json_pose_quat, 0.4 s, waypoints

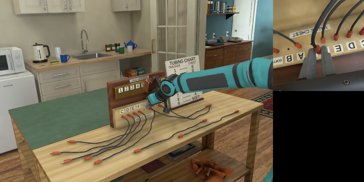R 395 -509 115, 36 -66 -67, 88 47 1, 12. Base. Camera 610 638 568, -13 -95 -30, -99 14 -4
{"arm": {"position": [0.395, -0.509, 0.115], "rotation": [0.352, 0.470, 0.782, -0.207], "gripper": 0.012}, "base": [0.000, 0.000, 0.000]}

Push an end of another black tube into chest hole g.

{"arm": {"position": [0.389, -0.549, 0.075], "rotation": [0.350, 0.472, 0.781, -0.213], "gripper": 0.000}, "base": [0.000, -0.001, 0.000]}
